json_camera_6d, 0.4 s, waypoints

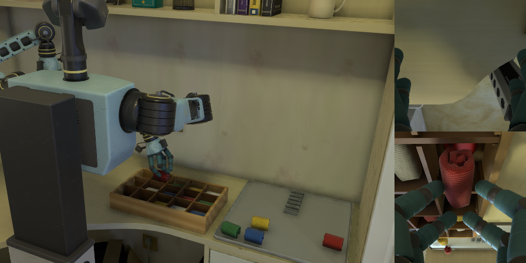R -125 153 1533, 36 91 18, 39 -33 86, 30, tips 19 -23 130, 19 23 130, -19 10 127, -19 -12 127. L -541 -147 1456, -3 93 37, 92 17 -36, 112, tips 19 66 131, 19 -66 131, -19 -66 131, -19 66 131. Base. Camera 808, 3 -93 -37
{"right": {"position": [-0.125, 0.153, 1.533], "rotation": [-0.845, 0.241, 0.478, 0.394, -0.325, 0.860], "gripper": 0.030, "thumb": [0.019, -0.023, 0.130], "index": [0.019, 0.023, 0.130], "middle": [-0.019, 0.010, 0.127], "ring": [-0.019, -0.012, 0.127]}, "left": {"position": [-0.541, -0.147, 1.456], "rotation": [0.395, -0.326, 0.859, 0.918, 0.168, -0.359], "gripper": 0.112, "thumb": [0.019, 0.066, 0.131], "index": [0.019, -0.066, 0.131], "middle": [-0.019, -0.066, 0.131], "ring": [-0.019, 0.066, 0.131]}, "base": [0.000, 0.000, 0.000]}

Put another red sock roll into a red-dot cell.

{"right": {"position": [-0.125, 0.167, 1.539], "rotation": [-0.846, 0.238, 0.478, 0.393, -0.328, 0.859], "gripper": 0.033, "thumb": [0.019, -0.026, 0.130], "index": [0.019, 0.025, 0.130], "middle": [-0.019, 0.012, 0.127], "ring": [-0.019, -0.014, 0.127]}, "left": {"position": [-0.541, -0.146, 1.456], "rotation": [0.396, -0.326, 0.859, 0.918, 0.167, -0.359], "gripper": 0.112, "thumb": [0.019, 0.066, 0.131], "index": [0.019, -0.066, 0.131], "middle": [-0.019, -0.066, 0.131], "ring": [-0.019, 0.066, 0.131]}, "base": [0.000, 0.000, 0.000]}
